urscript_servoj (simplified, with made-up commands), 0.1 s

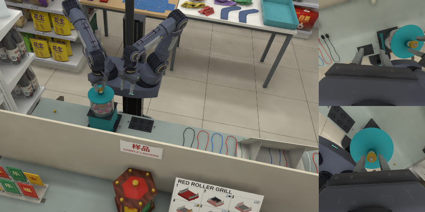R joints -31 14 1 115 -19 64 -6, 333 -88 329, -1 -1 -100, 74 -67 0, 40. L joints -43 7 -9 113 -21 61 23, 362 79 383, 19 -7 -98, -34 -94 0, 48. Torso joints 581. Base. Camera 1426 352 1457, -68 -5 -74, -16 98 8
right: servoj([-0.5470, 0.2425, 0.0089, 2.0136, -0.3327, 1.1125, -0.0984])
right: rq_move(162)
left: servoj([-0.7516, 0.1286, -0.1561, 1.9678, -0.3645, 1.0643, 0.3948])
left: rq_move(143)
set_torso([0.581])
set_base([0.000, 0.000, 0.0000])

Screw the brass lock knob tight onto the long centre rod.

right: servoj([-0.4944, 0.2433, 0.0780, 2.0164, -0.3599, 1.1167, -0.5570])
